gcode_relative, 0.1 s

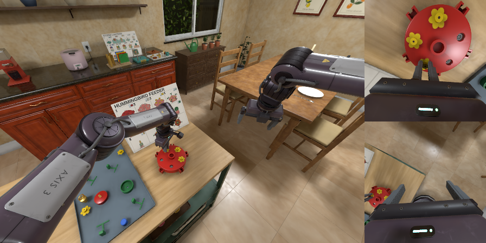R 550 -341 283, 27 -11 -96, -38 -92 -1, 110. L 624 49 51, 1 1 -100, -87 49 0, 13. Base. Camera 143 -8 678, 74 -5 -67, -7 -100 0

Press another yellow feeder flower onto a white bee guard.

T2 G91 G1 X0.0 Y0.0 Z0.0 A0.0 B0.0 C0.0 S8.7
